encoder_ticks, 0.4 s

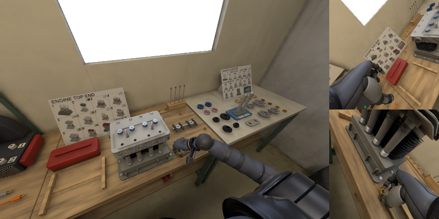R joints -7 49 -14 126 43 -61 4, 406 -240 15, 0 0 -100, 86 52 0, 4, tips 15 34 124, 16 60 125, 6 44 71, -10 40 63, -21 39 57. L joints 102 83 -76 110 98 -77 4, 470 371 351, -1 0 -100, -91 42 1, 43, tips 15 -7 125, 15 -87 126, 6 -43 74, -10 -40 66, -22 -39 60. Torso joints 680. Base. Head -23 39. Camera 129 -34 623, 72 -31 -63, -39 -92 0
1967,2608,1894,3478,2532,1355,2097,4,15,34,124,16,60,125,6,44,71,-10,40,63,-21,39,57,3210,2992,1183,3298,3166,1168,2098,43,15,-7,125,15,-87,126,6,-43,74,-10,-40,66,-22,-39,60,680,0,0,2048,1785,2490

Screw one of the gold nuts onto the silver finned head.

1969,2609,1895,3481,2533,1352,2099,0,16,45,120,17,50,122,6,44,66,-10,41,58,-21,40,53,3210,2992,1183,3298,3166,1168,2098,42,15,-7,125,15,-87,126,6,-43,74,-10,-39,65,-21,-39,60,681,0,0,2048,1787,2491
